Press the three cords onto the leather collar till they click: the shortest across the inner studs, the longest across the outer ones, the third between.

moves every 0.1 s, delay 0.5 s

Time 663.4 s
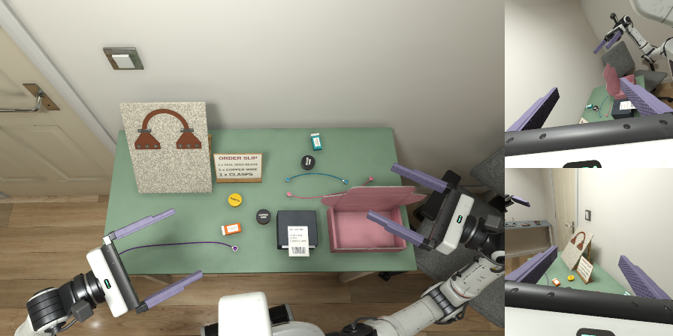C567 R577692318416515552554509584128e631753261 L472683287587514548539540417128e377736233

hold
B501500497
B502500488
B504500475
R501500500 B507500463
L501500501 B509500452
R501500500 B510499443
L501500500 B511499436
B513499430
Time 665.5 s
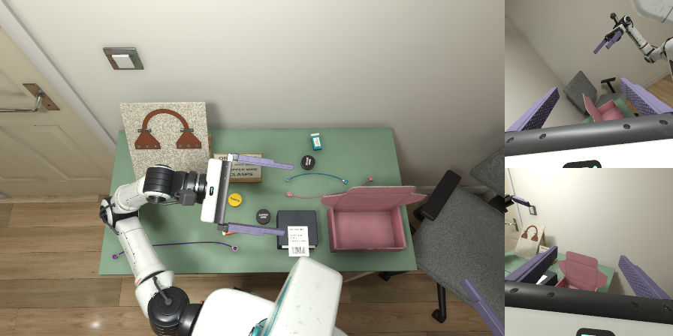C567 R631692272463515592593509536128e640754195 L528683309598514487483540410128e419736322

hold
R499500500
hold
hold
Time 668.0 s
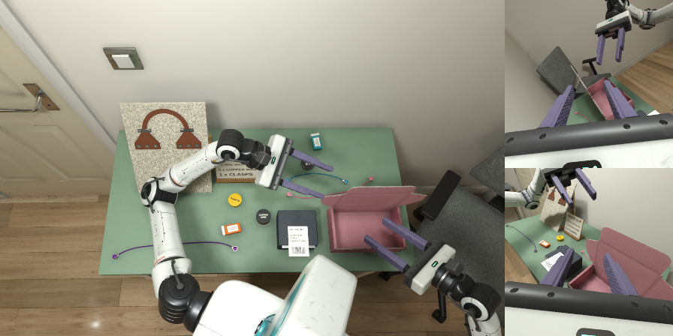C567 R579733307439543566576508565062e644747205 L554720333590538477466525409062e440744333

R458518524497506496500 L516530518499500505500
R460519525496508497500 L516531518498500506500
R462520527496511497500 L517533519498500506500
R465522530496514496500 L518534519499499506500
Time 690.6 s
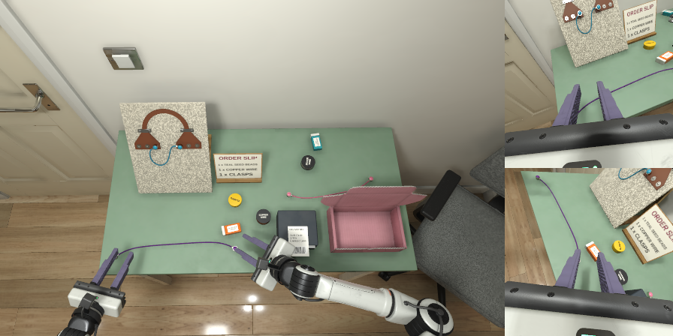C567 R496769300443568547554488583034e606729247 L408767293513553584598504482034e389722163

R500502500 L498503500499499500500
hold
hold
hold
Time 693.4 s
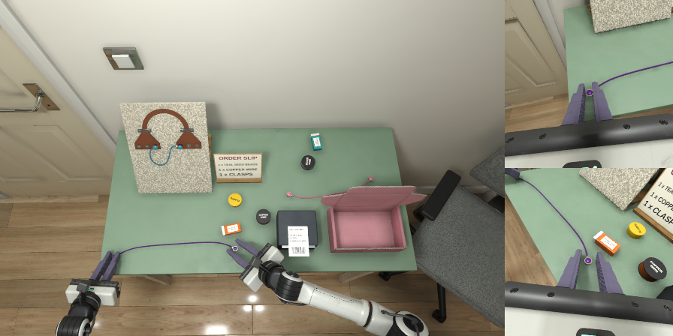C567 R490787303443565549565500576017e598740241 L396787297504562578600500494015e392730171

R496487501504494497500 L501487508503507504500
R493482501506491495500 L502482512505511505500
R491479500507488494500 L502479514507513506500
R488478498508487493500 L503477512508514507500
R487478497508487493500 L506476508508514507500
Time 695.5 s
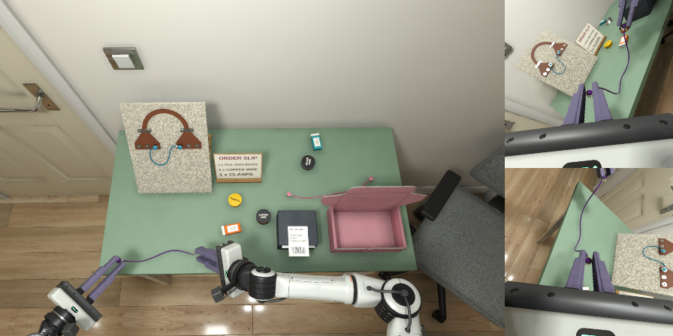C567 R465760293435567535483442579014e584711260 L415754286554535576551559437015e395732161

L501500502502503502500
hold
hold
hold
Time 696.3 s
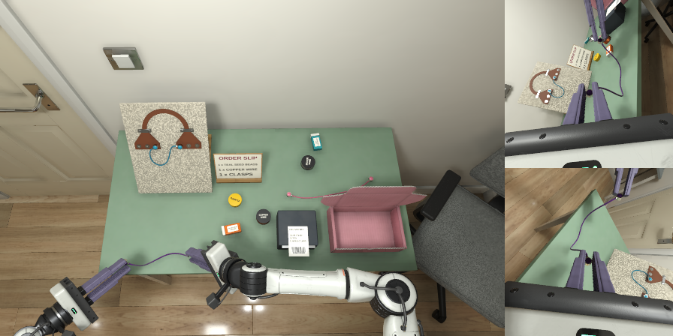C567 R461757292435569532462434565014e580704262 L419753285565532569531571437015e396735167

hold
hold
B503500500
B513500499
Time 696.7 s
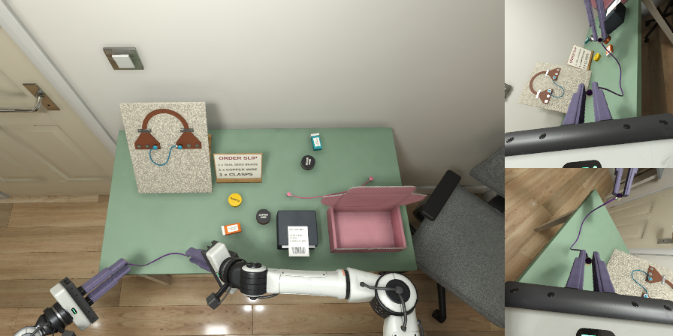C567 R461758292435569532463434566014e580704262 L419753285565532569531571437015e396735167

B526500498
B539500497
B549500496
B556500496
B560500496
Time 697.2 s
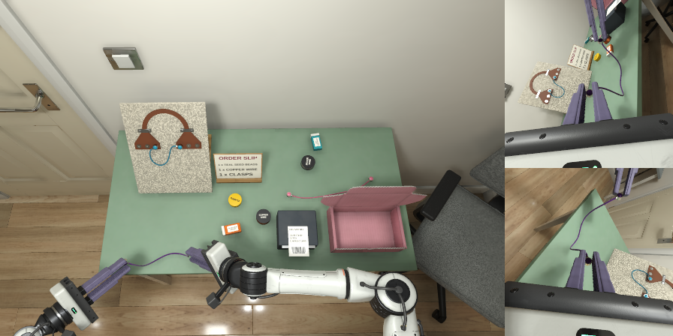C567 R461757294435569532463434565014e580705264 L419752287565531569531571438015e396735169

B560500496
B557499495
B551499496
B542500497
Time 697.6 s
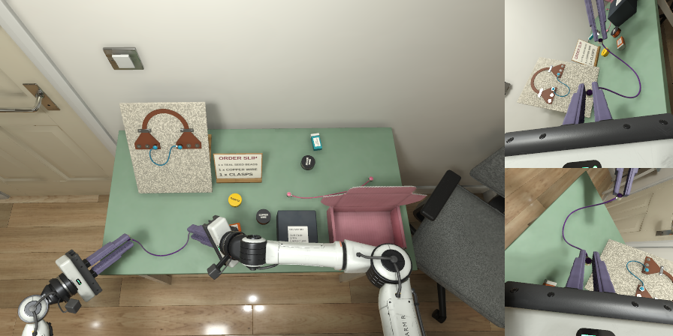C567 R461758315435569532463434566014e579705284 L419752309566532568531571437015e394735191

B530500498
B517500498
hold
hold
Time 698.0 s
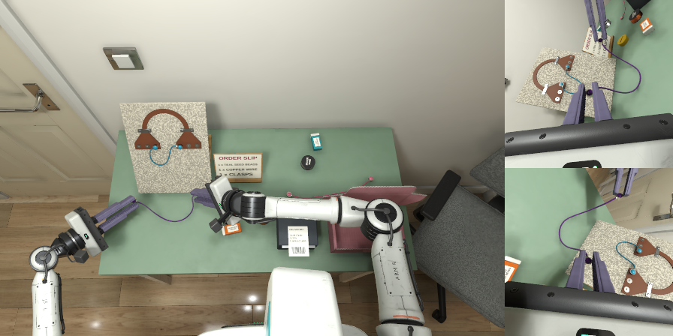C567 R462758342435569533464435567014e580705308 L419753336567532567530571436015e393735218

hold
hold
hold
hold
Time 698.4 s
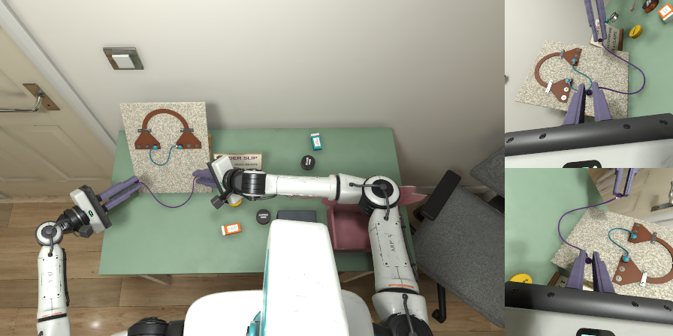C567 R462758351436569533465435567014e580705317 L420753346568532566529571436015e393735228

hold
R499499501502497499500 L501500503502502501500
R498498503504495497500 L501501506504505503500
R497497505505492496500 L501502510505508504500
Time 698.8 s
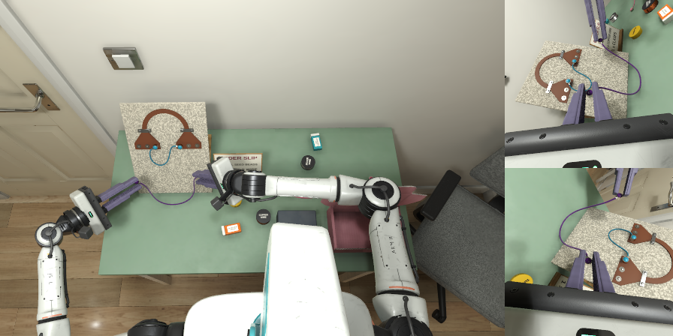C567 R462758350436569534465434567014e580705316 L419753345567532567529571436015e393735227

R497497506505491495500 L500503514505509505500
R498498507506491495500 L499504517505509505500
R498498507506491496500 L499504517505508505500
R499498506504493497500 L499503514505506504500
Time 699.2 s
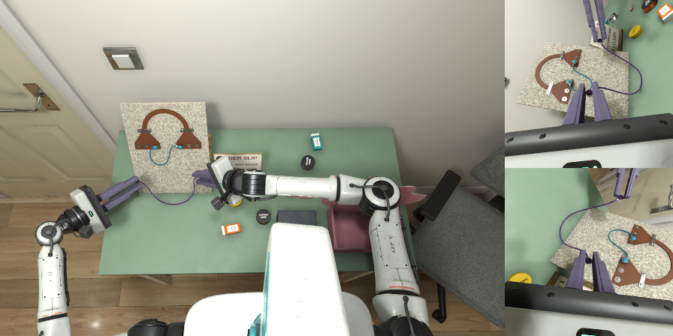C567 R462757351436569533461433563014e579703317 L420753346569531565526574438015e393735230

R500498505503496498500 L499502510503504503500
L499501505
hold
L500500500500500500500
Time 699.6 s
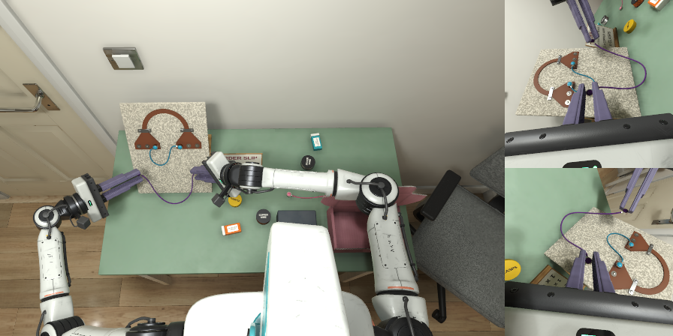C567 R461756354436571530448431551014e577699318 L420754353576531557512580441015e393735243

hold
R500500500500499500500
hold
R500496506 L500495505
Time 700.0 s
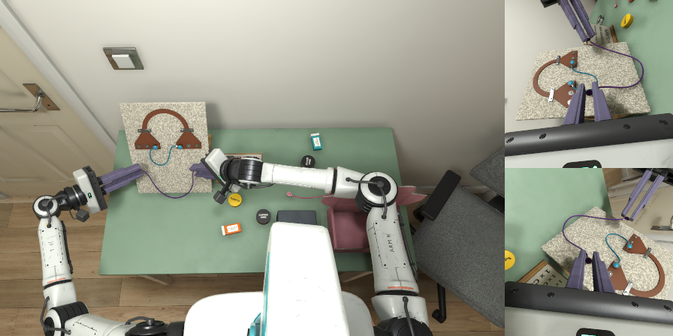C567 R461756355436571530445431547014e576699318 L419755356577532555507582443015e394735248

R500488517499500500500 L500487515
R500484524 L499483523500501500500
R500485525 L499484526
R500489522 L500489522
R500495515 L500496515
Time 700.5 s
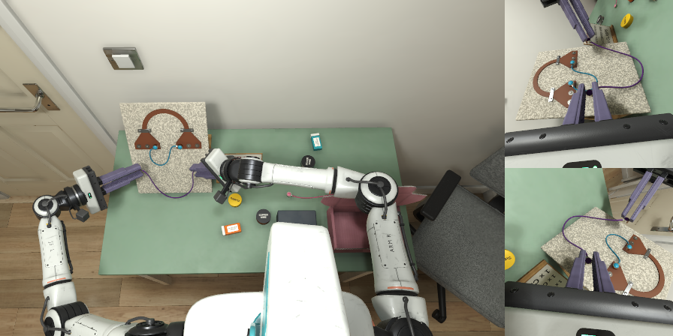C567 R461755356436571529445431547014e576698318 L419754356577532555507582443015e394735249

R500500510 L499501509
R500502507 L500502506
R500503505 L500503505
R500504504 L500503505
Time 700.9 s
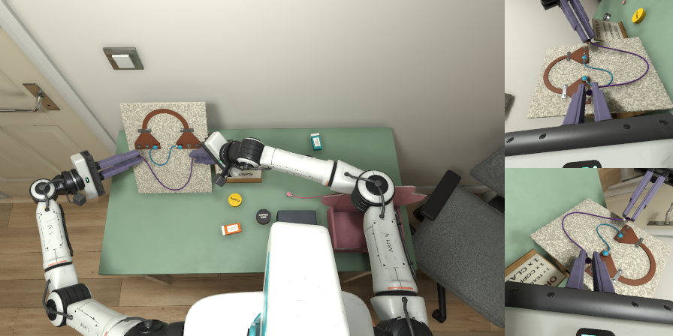C567 R461749366436572528444432547014e573696318 L419747367578532554507582443015e395732261

R500504504 L500504507
R500506507 L500508512
R500507508 L500510514
L500510514
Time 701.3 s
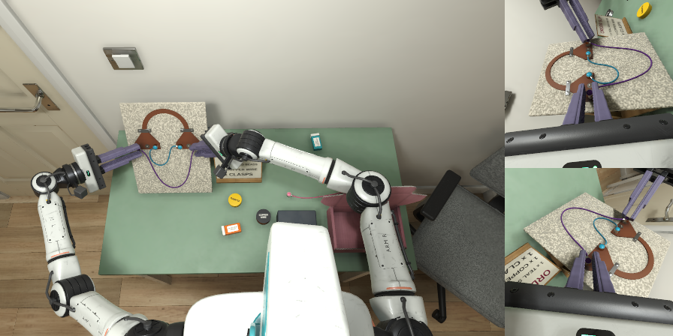C567 R461749370436571528445431547014e571697318 L419748370578532554507582443015e396731264

R500509511 L500509512500497501500
R500513516 L500508511
R500514519 L500507511
R500514518 L500507511
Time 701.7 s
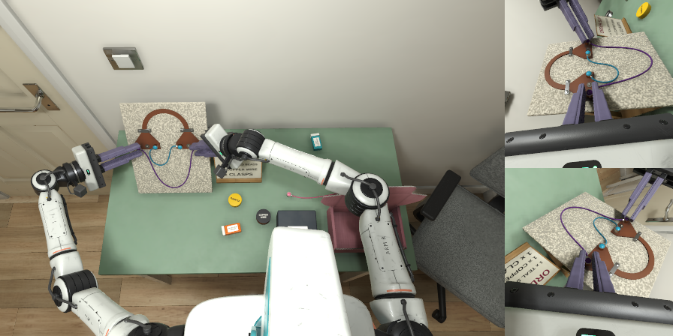C567 R460750370436571528445431547014e570698317 L419749370579531553506582443015e398730268

R500512516
R501510513
R501509511
R500508511
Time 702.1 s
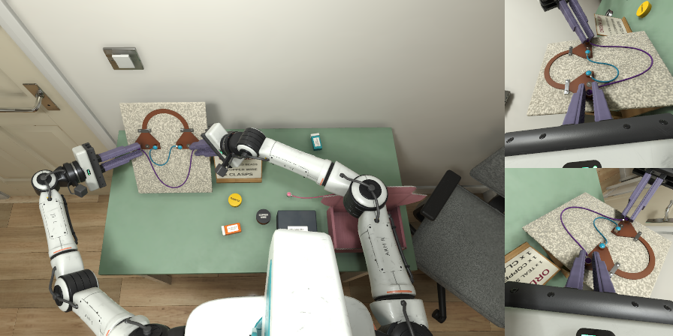C567 R460750370435571526444432547014e569699317 L419749370578531554506582443015e398731268

hold
hold
R500504505 L500503505
R500500499 L500499500
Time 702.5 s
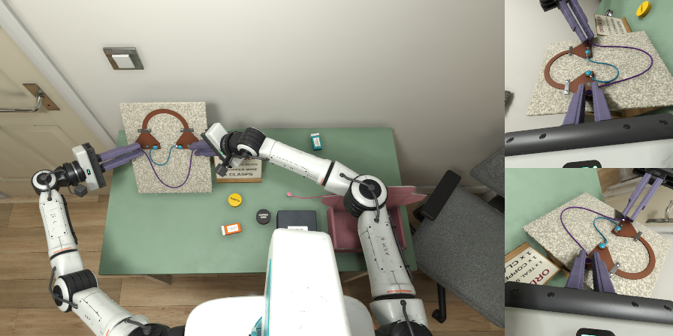C567 R460750370435571527444431547014e570699317 L419749370579531553506582443015e398731268

R501499498 L500498499
L501498499
hold
hold
R501499498500500500511 L500498499500500500511
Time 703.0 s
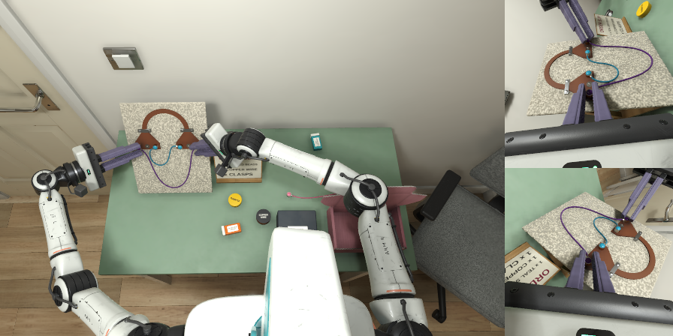C567 R460750370436571528445431547014e571698318 L419749370578531554507582443015e397731265

hold
hold
R501499498
hold
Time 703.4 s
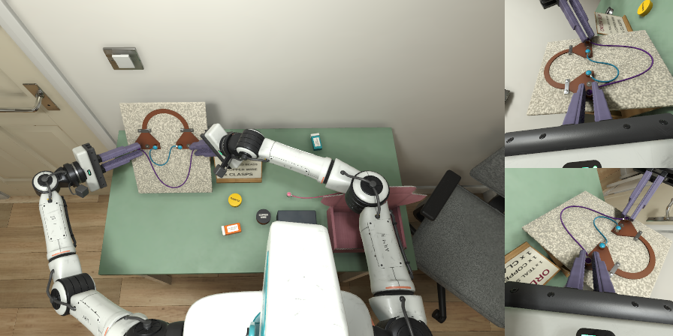C567 R460750370436571529445431547014e571698318 L419749370577532555507582443015e396731264

hold
R500499498 L500500498
R500496494 L500497494
R504494492498502500500 L503494491498500499500
R511494492495504501500 L508494488495498499500
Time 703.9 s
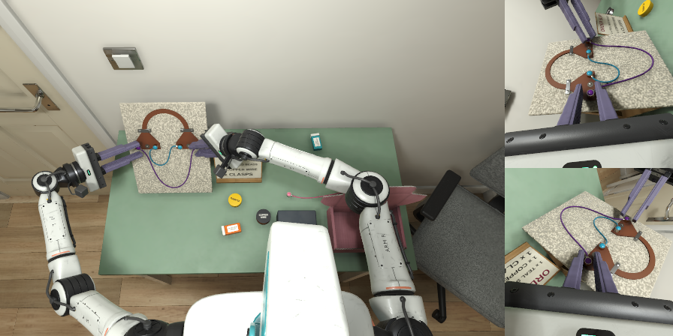C567 R460750370436571529445431547025e571697317 L419748370577532555507582443026e396731264

R523494494492506502500 L516494487492497499500
R537495495490507503500 L527494484490496498500
R547497498489508503503 L534496483489496497503
R551500500490507503500 L537499484489497497500
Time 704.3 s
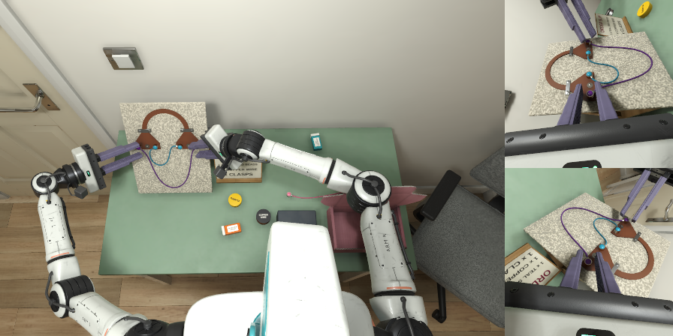C567 R461748368436571529445432548025e573696318 L419747368577532555507582443026e395731261

R552502502491506502504 L538501486491497498504
R553504503491506501500 L538503487492497498500
R552504503492506502500e539500486 L538504488492497498506
R552505504493505502500e537502484 L537504489492497498500
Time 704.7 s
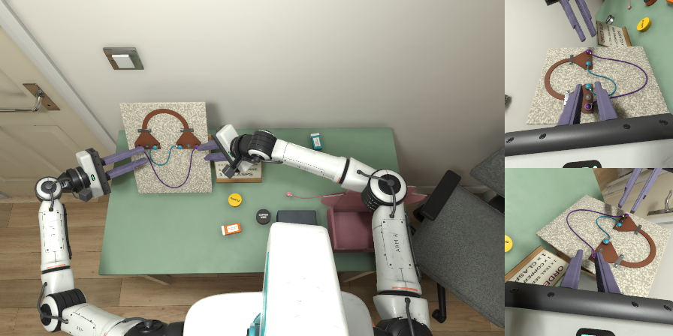C567 R473746366437573526452437561025e587695317 L428745362575537554512573433026e391730251

R552506504493505501503 L537506489492498498500
R552507504493505501500 L537507490493498499500
R552507504493505502500 L538507491493498499503
R552508503493505502500 L538507492493498498500
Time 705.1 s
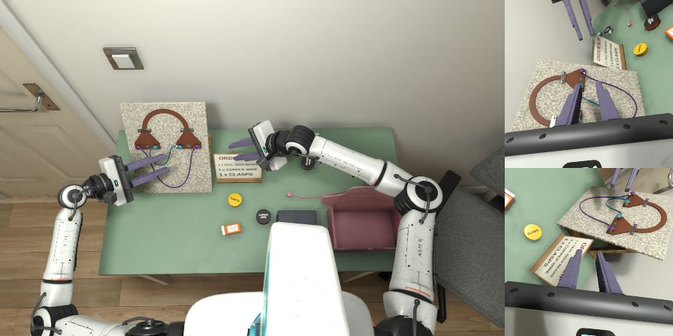C567 R497747367437574522461445574029e606697312 L445745356574543553518562424032e389728246

R552508503493505501503 L538508492493497498500
R551509503493505501500 L538509492493497498500e511513512
R551510502494504501500 L538509493493498499500
R552511502494505501500 L538510493493498499500
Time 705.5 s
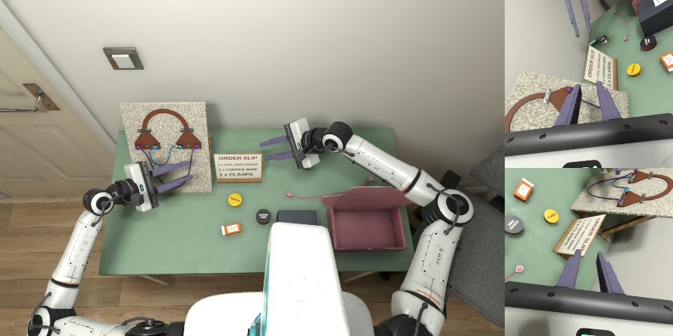C567 R520749369436574520469452582032e620699304 L462748352572547550523553418035e389728248

R552511501493505502500 L538511493493497499500
R551512500493505502500 L538512494493497498500
R550513499493505501500 L538513495493497498500
R550513498493506501500e508499491 L538515495492497499500
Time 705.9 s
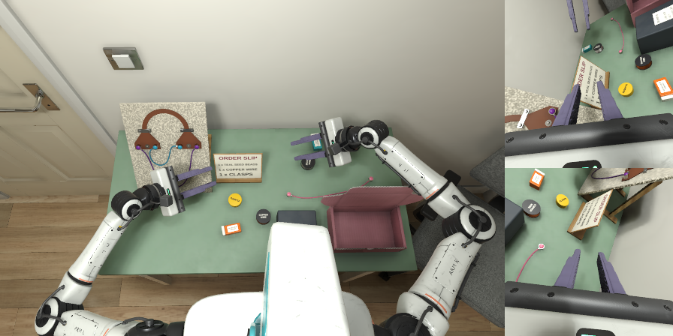C567 R543753370436575517477460589035e630701296 L479752348572551548527543414035e394733254

R550515496492506501500e506499493 L539515496492497499500
R550516495492506501500 L539517497492497498500
R549518493492506502500 L539518498491497498500
R548519490492507502500 L538520499491497498500
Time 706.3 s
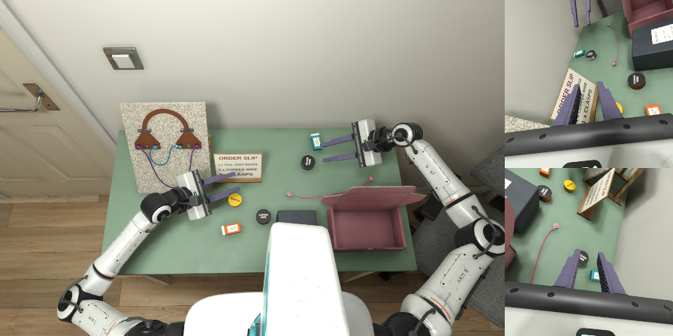C567 R566758371435574514485469594035e635703290 L496757346571554545532533411035e403741261

R543522487491508502500 L536522500490496498500
R536523486490508502500 L532524501490496498500
R527521487491507502500 L526522503491497498500
R517518490493505501500 L518517503493497499500
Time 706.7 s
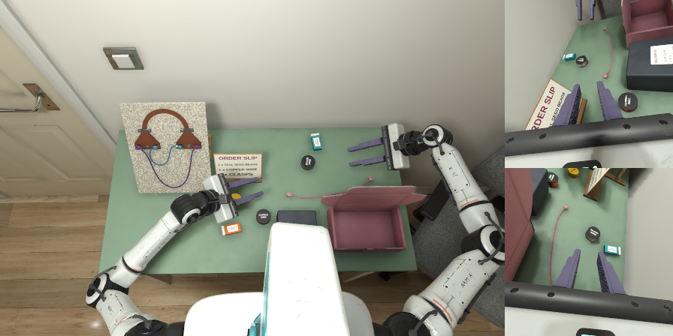C567 R589765369434575511494480598035e637704287 L514764344570558542537521409035e417749268

R508512493495503500500 L510511502495498499500
R503505497
hold
R499499500500500500500
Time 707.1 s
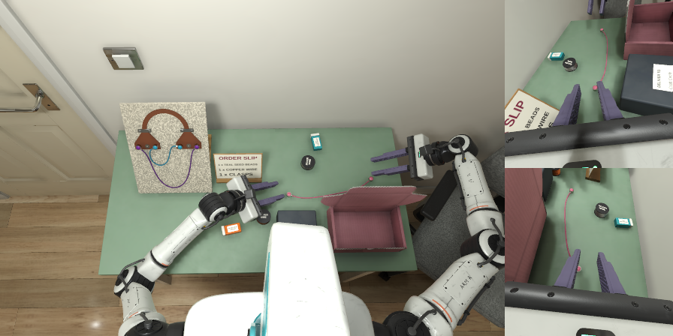C567 R607774363433573509506494600035e637708286 L529774345570562536542506409035e430754272

R499500500
R496505501500500500495 L503505502500500501495
R489512502 L509512505
R487516502 L512516506
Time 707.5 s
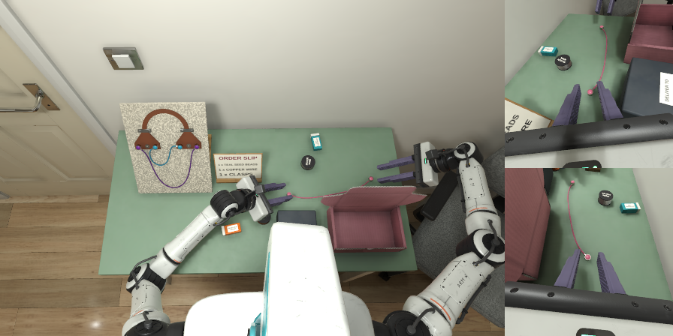C567 R610778361432573507510500599035e636709286 L533778346570563534544500410035e433755272

R490516501 L509516504
R495513500 L505513502
R497510500 L502510501
R499507500 L501507500
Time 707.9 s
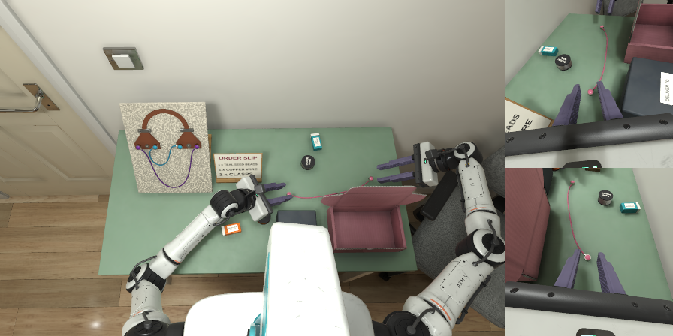C567 R609780361432573507510500599035e636710287 L534780346569563534544500410035e435755273

L500503500
hold
R500500500500500500470 L499499500500500500471
hold
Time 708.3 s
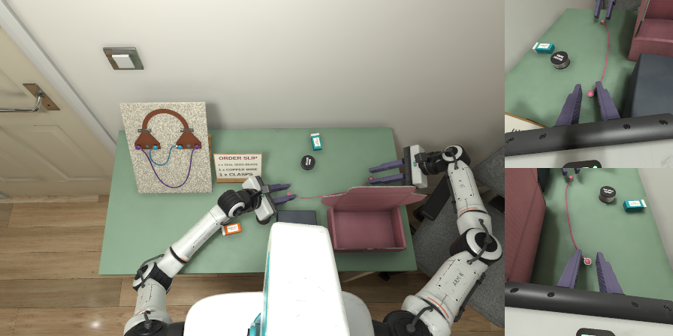C567 R605786361432573507510500599030e634713287 L537786348570563534544500410030e437756273

L500500500
hold
hold
hold
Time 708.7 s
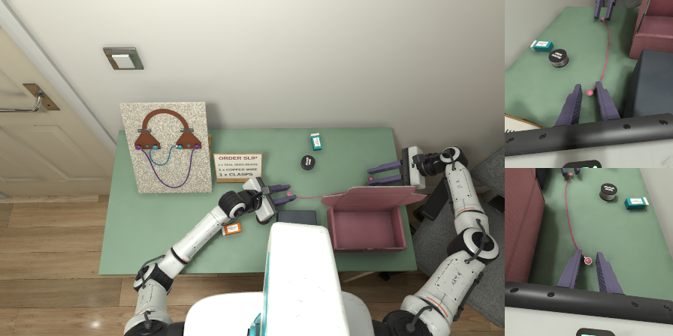C567 R605788361432573507510500599030e634713288 L537787348570563534544500410030e437756273

hold
hold
hold
hold
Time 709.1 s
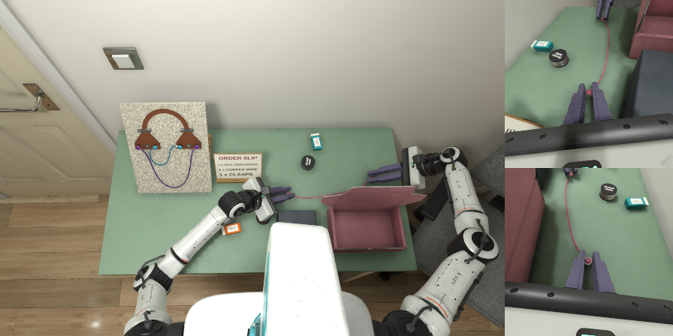C567 R605788361432573507510500599014e634713288 L537787348569563534544500410014e437756273

hold
R501499499
hold
R500500500
hold
R499499501 L500499500
R493492501502497499500 L497495499502501501500
R484484502504493499500 L493490497504503501500
R475477502506489499500 L489486494506504502500
R467472502507486499500 L485483493506505503500
R463470502507485500500 L481482493506506503500
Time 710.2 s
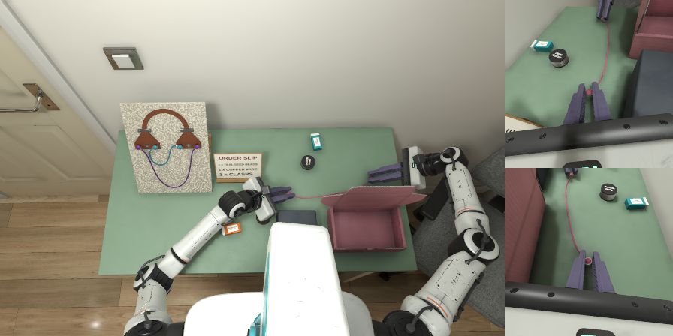C567 R605787361432573507510500599014e634713288 L537787348570563534544500410014e437756273

R460470500507484500500e496488509 L477482494507506502500e478493495
R458470499507484500500e495488509 L474483496507506502500
R457471497507485501500e495489508 L472484496507506503500
R456473495507486501500e494493509 L469485498507506503500
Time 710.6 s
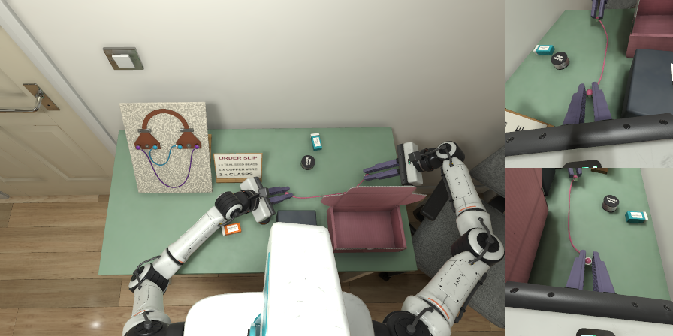C567 R596780362433574504498493600014e635709288 L534782346569563535540508409014e432755272

R455474494508486501500e493495509 L466486499507506503500
R454475493508487502500e492495510 L463486500508506503500
R455477492508488502500 L462487501507506503500
R454480491508489502500 L459488503507506503500
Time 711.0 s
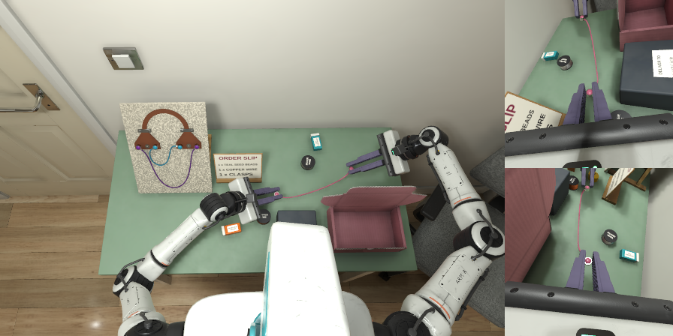C567 R578766362433574496474482595014e633704292 L523774344570562536531519407014e421751270

R453481490508490503500 L457487505508506503500
R452483489507492503500 L455489505508507503500
R452486488507493503500 L454490506508507503500
R451489488508494503500 L453491507508506503500
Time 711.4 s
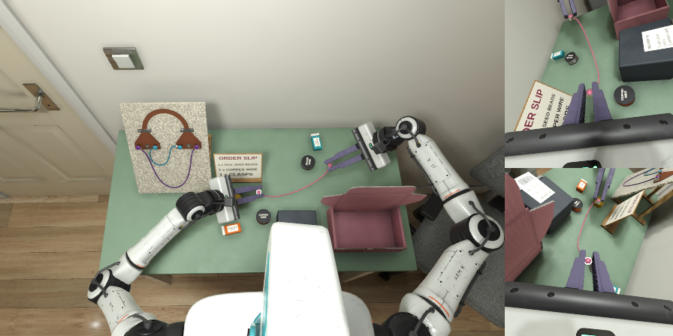C567 R558755359433574491456470585014e630702295 L507768343570561537521531407014e407743266

R450491489509496503500e488498510 L453492508508506504500
R450493490509498503500e487498510 L452493508508507504500
R450496491508500503500e485498511 L452493508508507504500
R449500492508502502500e482500512 L454494509509506503500
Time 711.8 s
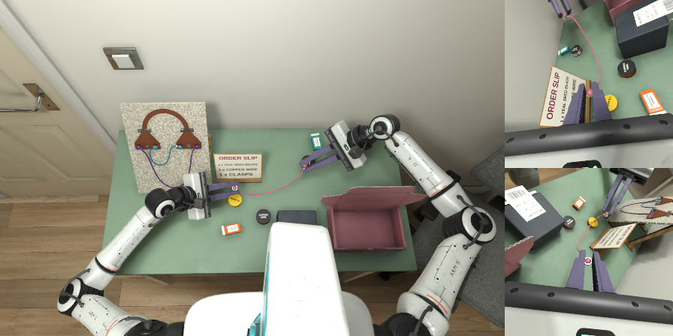C567 R537747354432573490445459573014e625701300 L487763345571560537510543410014e395733259

R449502494509503502500e479500513 L456495509509506503500
R449504497509505502500 L458496507508506504500
R450507499509507502500 L460496507508506504500
R450510502509508501500 L463497507509507504500
